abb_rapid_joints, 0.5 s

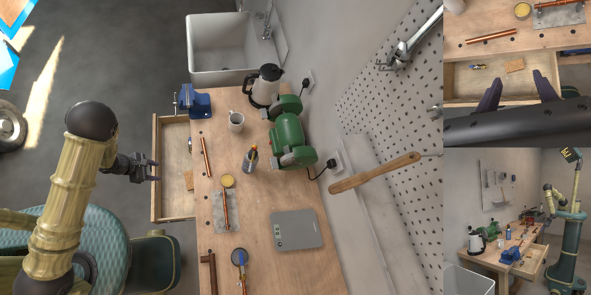R joints -61 58 23 131 -111 55 -2, 243 356 357, 56 7 -82, 13 -99 0, 55. Torso joints 971. Camera 465 18 1293, 6 41 -91, 99 -11 2
MoveAbsJ [-61.0,57.7,22.7,131.1,-111.2,54.7,-1.9], vmax, fine, tool0;
g_MoveTo 55.0;
Set_torso [970.7];

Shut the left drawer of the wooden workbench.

MoveAbsJ [-71.5,72.3,25.1,121.0,-108.6,58.6,5.2], vmax, fine, tool0;
